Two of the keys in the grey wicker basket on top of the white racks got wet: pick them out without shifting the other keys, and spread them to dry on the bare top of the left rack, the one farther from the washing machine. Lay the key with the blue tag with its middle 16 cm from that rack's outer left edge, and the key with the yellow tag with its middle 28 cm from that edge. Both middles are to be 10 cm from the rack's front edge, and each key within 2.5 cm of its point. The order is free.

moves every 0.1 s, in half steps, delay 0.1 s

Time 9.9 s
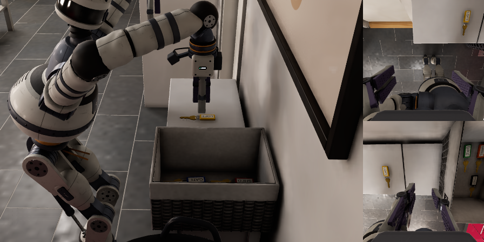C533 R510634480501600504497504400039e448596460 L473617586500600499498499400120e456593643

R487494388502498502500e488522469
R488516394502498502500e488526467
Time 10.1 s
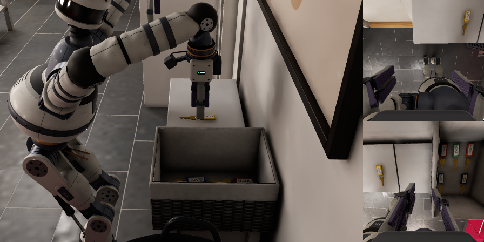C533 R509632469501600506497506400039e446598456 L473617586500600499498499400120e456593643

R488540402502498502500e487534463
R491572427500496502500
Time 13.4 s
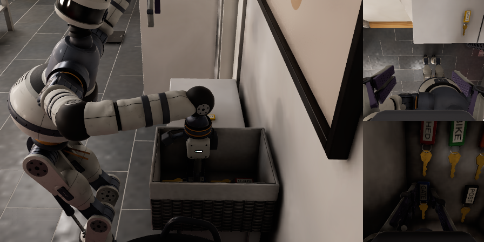C533 R507672452500600507503507400027e440621439 L473617586500600499498499400120e456593643

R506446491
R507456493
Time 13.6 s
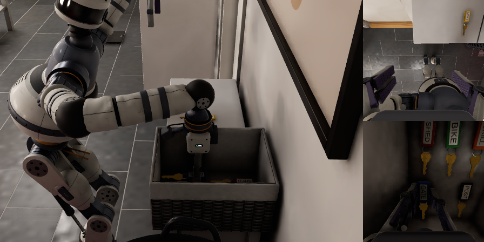C533 R507666452500600507503507400028e441619439 L473617586500600499498499400120e456593643

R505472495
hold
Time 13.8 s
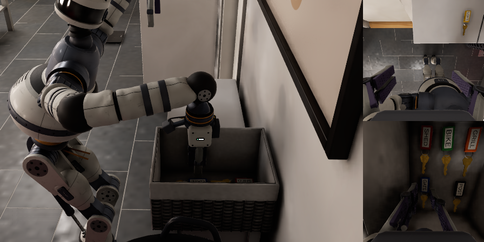C533 R508662451500600507503507400021e442617441 L473617586500600499498499400120e456593643

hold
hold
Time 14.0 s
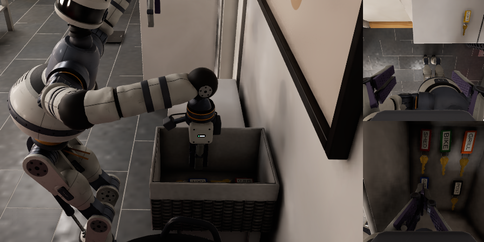C533 R508660450500600507503507400000e442616441 L473617586500600499498499400120e456593643

hold
R500500500500500500539
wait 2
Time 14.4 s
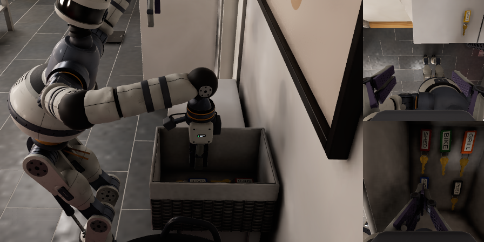C533 R508660451500600507503507400000e442616441 L473617586500600499498499400120e456593643

hold
hold
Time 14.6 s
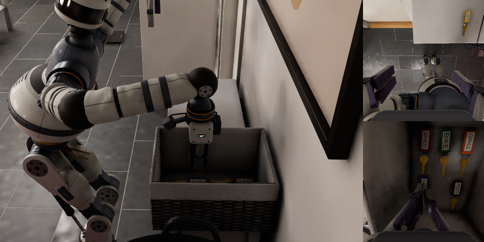C533 R508660450500600507503507400009e442616441 L473617586500600499498499400120e456593643

hold
hold
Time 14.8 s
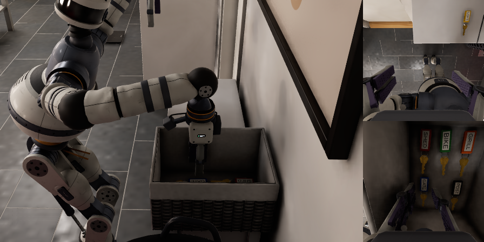C533 R508660451500600507503507400039e442616441 L473617586500600499498499400120e456593643

hold
R500512500500502500500
R500524500
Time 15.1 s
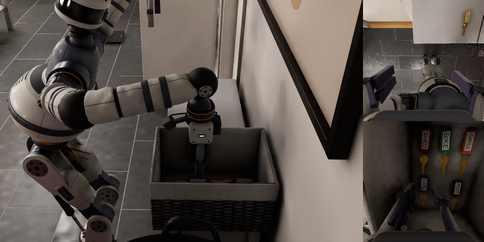C533 R508660451500600507503507400039e442616441 L473617586500600499498499400120e456593643

R498540500500504500500
R498548500
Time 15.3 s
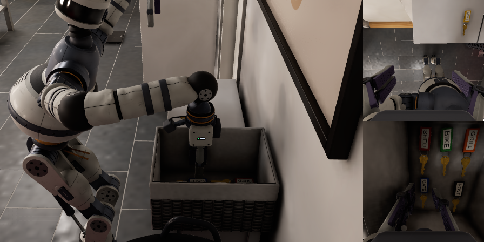C533 R508663451500600507502507400039e442617441 L473617586500600499498499400120e456593643

R498548500500504500500
R500538500
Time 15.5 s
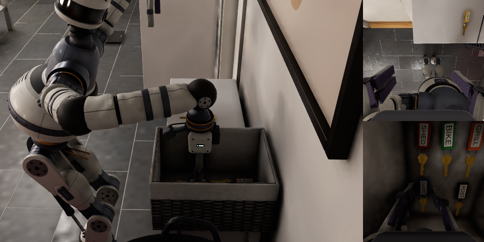C533 R508668451500600507501507400039e441618440 L473617586500600499498499400120e456593643

R500526500
R500516500
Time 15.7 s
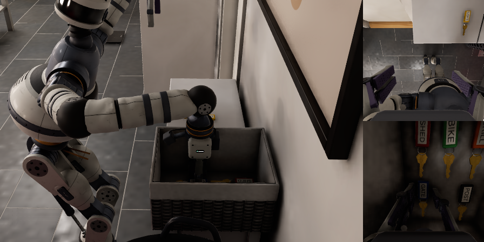C533 R508672451500600507500507400039e441620439 L473617586500600499498499400120e456593643

hold
hold
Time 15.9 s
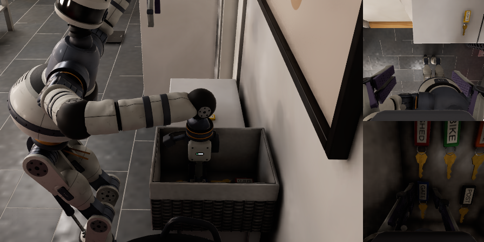C533 R508673451500600507500507400039e441620439 L473617586500600499498499400120e456593643

hold
R500500500500500500461
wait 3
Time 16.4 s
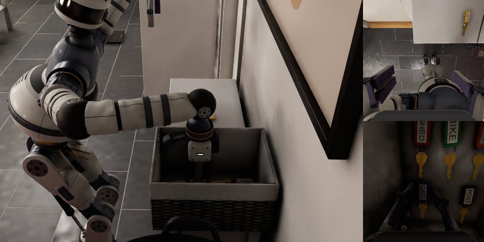C533 R508673451500600507500507400039e441620439 L473617586500600499498499400120e456593643

hold
hold
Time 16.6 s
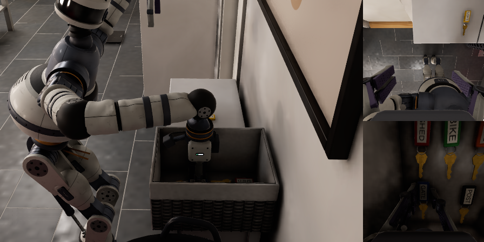C533 R508673451500600507500507400029e441620439 L473617586500600499498499400120e456593643

R500492500
R500480500
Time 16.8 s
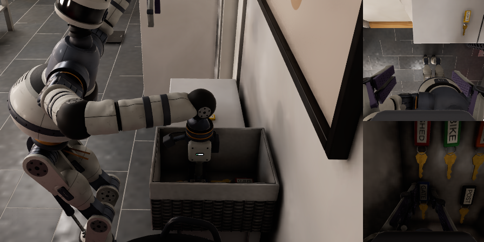C533 R508673451500600507500507400027e441620439 L473617586500600499498499400120e456593643

R502462498
R505448495
